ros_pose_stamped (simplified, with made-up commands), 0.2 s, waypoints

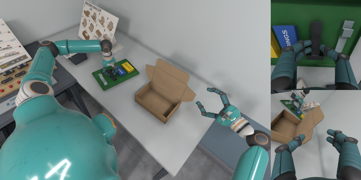R 558 -222 234, 28 95 -16, 64 -6 77, 60, tips 0 -39 146, 12 38 147, -12 38 147. L 463 364 19, 1 1 -100, -98 20 -1, 19, tips 0 17 144, 12 -19 145, -12 -19 145. Base. Camera 74 -247 759, 44 42 -80, 71 -71 2
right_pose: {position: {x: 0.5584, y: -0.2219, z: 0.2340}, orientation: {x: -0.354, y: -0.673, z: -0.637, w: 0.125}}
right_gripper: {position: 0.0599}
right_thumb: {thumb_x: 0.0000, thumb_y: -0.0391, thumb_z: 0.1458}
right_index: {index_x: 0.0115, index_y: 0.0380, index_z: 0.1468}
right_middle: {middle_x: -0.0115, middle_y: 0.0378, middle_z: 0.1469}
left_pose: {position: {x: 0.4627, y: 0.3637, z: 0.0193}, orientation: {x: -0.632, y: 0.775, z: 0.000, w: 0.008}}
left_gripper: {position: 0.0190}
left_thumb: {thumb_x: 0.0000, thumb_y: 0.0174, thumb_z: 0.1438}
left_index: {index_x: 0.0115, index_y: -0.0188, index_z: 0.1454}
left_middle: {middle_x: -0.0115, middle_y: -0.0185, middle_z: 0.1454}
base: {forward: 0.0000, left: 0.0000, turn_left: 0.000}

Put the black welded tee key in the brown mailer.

right_pose: {position: {x: 0.5591, y: -0.2211, z: 0.2344}, orientation: {x: -0.350, y: -0.678, z: -0.634, w: 0.124}}
right_gripper: {position: 0.0605}
right_thumb: {thumb_x: 0.0000, thumb_y: -0.0395, thumb_z: 0.1459}
right_index: {index_x: 0.0115, index_y: 0.0384, index_z: 0.1468}
right_middle: {middle_x: -0.0115, middle_y: 0.0382, middle_z: 0.1470}
left_pose: {position: {x: 0.4629, y: 0.3517, z: 0.0546}, orientation: {x: -0.632, y: 0.775, z: 0.000, w: 0.007}}
left_gripper: {position: 0.0047}
left_thumb: {thumb_x: 0.0000, thumb_y: 0.0054, thumb_z: 0.1395}
left_index: {index_x: 0.0115, index_y: -0.0091, index_z: 0.1428}
left_middle: {middle_x: -0.0115, middle_y: -0.0087, middle_z: 0.1423}
base: {forward: -0.0007, left: -0.0003, turn_left: 0.000}
